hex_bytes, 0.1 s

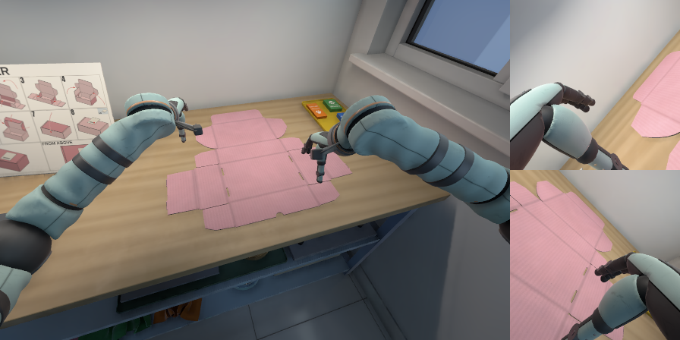R 151 355 367, -4 100 1, -17 -1 99, 81, tips 13 -10 103, 18 89 104, 3 90 105. L -192 336 502, -4 91 42, 10 42 -90, 81, tips 13 10 103, 18 -89 104, 3 -90 105. Base. Head -7 33. Camera 1283, 2 72 69, 100 -3 0

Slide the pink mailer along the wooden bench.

7D69567957B0844763000800800800800800800800800800800800800800800800000800800800800800800800800800800800800800800
